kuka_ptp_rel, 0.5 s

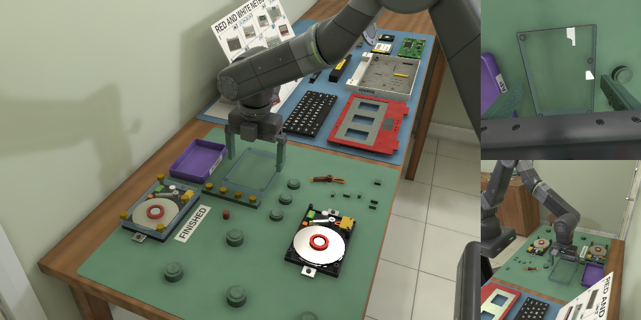R joints 8 51 70 0 59 -98, 630 -147 42, 0 0 -100, -100 0 0, 110. Torso joints 409. Base. Camera 320 574 616, 35 -73 -59, -91 -42 -2

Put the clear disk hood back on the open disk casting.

PTP_REL {A1 0.09, A2 0.94, A3 0.31, A4 0.02, A5 -1.19, A6 0.89}
GRIP(110.0)
